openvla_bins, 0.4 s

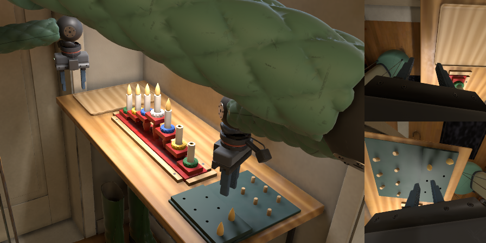R 113 159 977, -5 88 47, -58 35 -73, 28. L -388 -126 1435, -6 88 47, 92 -13 36, 56. Base. Camera 684, 5 -88 -47

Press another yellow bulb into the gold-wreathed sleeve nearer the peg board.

135 149 115 128 128 128 64 128 128 128 128 128 128 130 128 128 128
